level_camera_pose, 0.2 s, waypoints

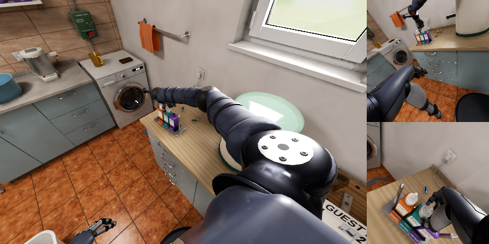R -104 620 694, -6 100 3, 47 0 88, 22, tips 14 20 124, 16 70 125, 6 44 69, -10 41 62, -21 40 56. L -262 629 18, 33 94 7, -7 10 -99, 96, tips 15 12 123, 21 -106 124, 4 -106 125, -13 -107 122, -28 -104 102. Base. Head -44 47. Camera 776, 0 73 68, 100 0 0
R474655424494600503547500588022t500500500i500500500m500500500r500500500l500500500 L435657255533594507493510401096t500500500i500500500m500500500r500500500l500500500 B500500500 E500500

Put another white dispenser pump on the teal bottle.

R474655424494600503547500588017t485505500i515496500m500500499
